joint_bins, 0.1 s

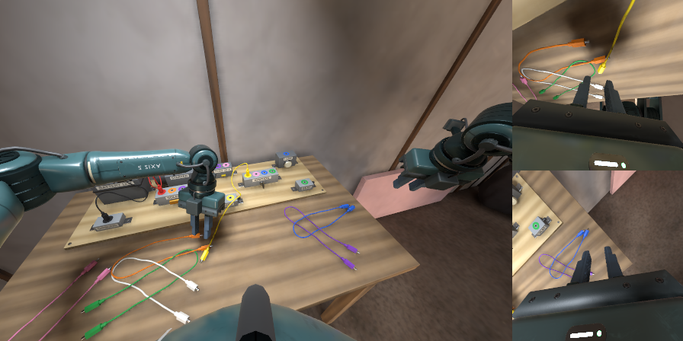R joints 83 82 -71 121 -105 86 -127, 436 -384 214, 41 -11 -91, -26 -97 0, 26. L joints 87 34 -99 99 -77 95 -132, 384 151 86, -36 11 -93, -29 -96 0, 26. Torso joints 391. Base. Head 0 38. Camera 116 0 512, 79 0 -62, 0 -100 0

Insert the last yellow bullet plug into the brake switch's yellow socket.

129 128 128 128 129 129 128 60 125 125 125 127 129 130 124 61 127 128 128 128 128 128
